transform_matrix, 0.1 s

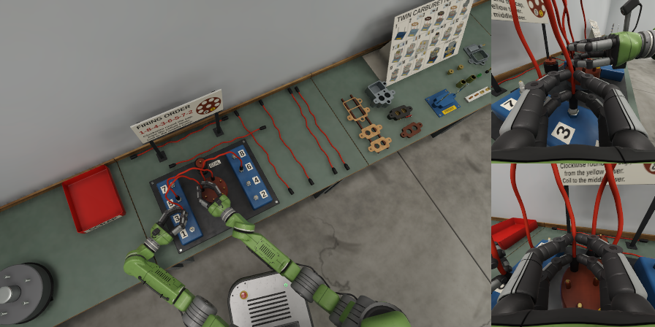R 642 214 156, 84 52 -17, 53 -85 0, 1, tips 18 -7 147, 18 11 147, -18 12 146, -18 -9 145. L 563 311 137, 63 -77 -9, -77 -64 0, 2, tips 18 7 148, 18 -10 148, -18 -9 146, -18 11 145. Base. Camera 314 133 1354, 31 -9 -95, -21 -98 3
right matrix: 0.144 0.531 0.835 0.642 0.094 -0.847 0.522 0.214 0.985 0.003 -0.172 0.156; gripper: 0.001; thumb: 0.018 -0.007 0.147; index: 0.018 0.011 0.147; middle: -0.018 0.012 0.146; ring: -0.018 -0.009 0.145
left matrix: 0.054 -0.772 0.633 0.563 -0.070 -0.636 -0.769 0.311 0.996 -0.002 -0.088 0.137; gripper: 0.002; thumb: 0.018 0.007 0.148; index: 0.018 -0.010 0.148; middle: -0.018 -0.009 0.146; ring: -0.018 0.011 0.145
base: 0.000 0.000 0.000

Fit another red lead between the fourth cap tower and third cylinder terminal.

right matrix: 0.143 0.531 0.835 0.641 0.096 -0.847 0.522 0.214 0.985 0.006 -0.172 0.157; gripper: 0.000; thumb: 0.018 -0.015 0.146; index: 0.018 0.013 0.145; middle: -0.018 0.014 0.145; ring: -0.018 -0.014 0.145
left matrix: 0.053 -0.772 0.633 0.563 -0.071 -0.635 -0.769 0.311 0.996 -0.004 -0.089 0.137; gripper: 0.000; thumb: 0.019 0.014 0.146; index: 0.018 -0.013 0.145; middle: -0.018 -0.014 0.145; ring: -0.018 0.014 0.145
